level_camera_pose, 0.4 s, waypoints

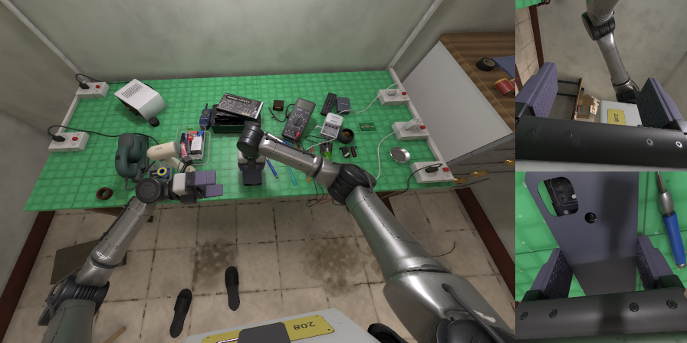R -25 631 307, -2 100 0, 100 2 6, 75. L -124 477 168, 99 0 10, 0 -100 0, 94. Camera 667, 0 92 40, 100 0 0
R494658327498600500600502506075 L469619292599500510500400500094

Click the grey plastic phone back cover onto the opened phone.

R494661327500600500600500506065
